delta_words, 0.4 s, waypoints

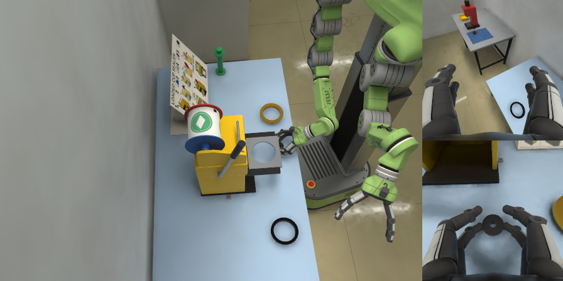R 204 1635 863, -78 62 -4, -5 0 100, 35, tips 18 -25 147, 18 26 147, -18 27 147, -18 -27 147. L 364 1136 329, -36 59 -72, -89 0 45, 126, tips 18 74 147, 18 -74 147, -18 -74 147, -18 74 147. Base. Camera 1667, -6 87 48, 100 7 0

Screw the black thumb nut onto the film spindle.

R right 0 close 22t500509497i500484495m500483494r500517494 L right 0m500500500 B500500500
